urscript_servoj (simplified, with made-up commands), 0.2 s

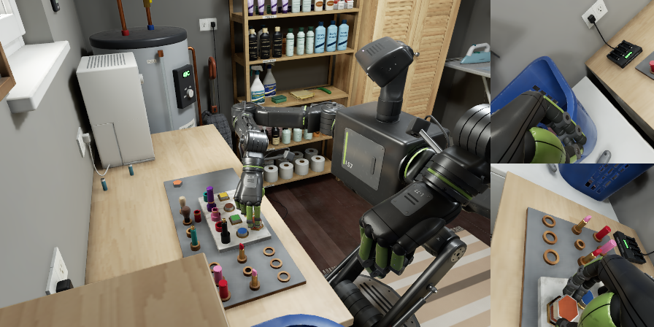R joints 90 39 -83 115 78 -61 25, 462 -31 56, 0 1 -100, 58 82 0, 27, tips 15 25 124, 24 67 125, 6 67 125, -10 42 56, -22 42 51. L joints 131 70 -88 85 97 -94 7, 478 421 304, 0 1 -100, -98 19 0, 0, tips 15 -41 123, 24 -49 125, 6 -50 125, -10 -41 61, -22 -40 55. Torso joints 342. Camera 786 659 674, -34 -80 -49, -91 41 -3
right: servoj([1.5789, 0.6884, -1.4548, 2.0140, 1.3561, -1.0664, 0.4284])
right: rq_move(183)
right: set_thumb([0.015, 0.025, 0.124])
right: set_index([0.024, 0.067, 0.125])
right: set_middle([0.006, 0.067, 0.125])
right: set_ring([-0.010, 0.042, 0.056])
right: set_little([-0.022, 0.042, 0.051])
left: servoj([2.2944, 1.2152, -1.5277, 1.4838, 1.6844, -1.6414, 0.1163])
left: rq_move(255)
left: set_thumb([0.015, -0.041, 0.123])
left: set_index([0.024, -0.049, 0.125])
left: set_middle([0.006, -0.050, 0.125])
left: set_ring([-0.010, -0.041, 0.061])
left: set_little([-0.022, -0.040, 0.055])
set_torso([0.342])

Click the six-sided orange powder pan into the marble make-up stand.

right: servoj([1.5709, 0.6868, -1.4610, 2.0145, 1.3512, -1.0627, 0.4043])
right: rq_move(223)
right: set_thumb([0.016, 0.043, 0.120])
right: set_index([0.023, 0.059, 0.123])
right: set_middle([0.006, 0.059, 0.122])
left: set_thumb([0.016, -0.044, 0.123])
left: set_index([0.023, -0.049, 0.124])
left: set_middle([0.006, -0.049, 0.124])
left: set_little([-0.021, -0.040, 0.055])
